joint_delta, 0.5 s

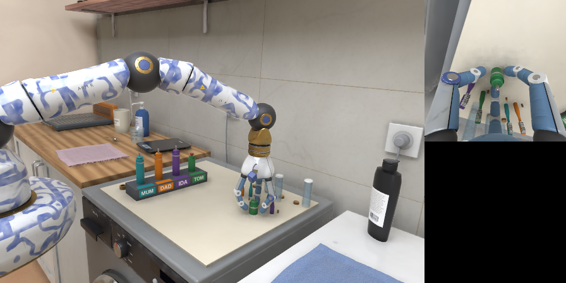R joints 11 67 -26 53 26 65 -124, 632 -237 35, -1 0 -100, 0 100 0, 39, tips 0 -28 147, 24 13 146, -24 14 147. Torso joints 586. Base. Camera -28 -754 441, 66 70 -26, 73 -68 3

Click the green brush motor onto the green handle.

R500500500500500500500483t500510500i493497500m508496500 B500500500
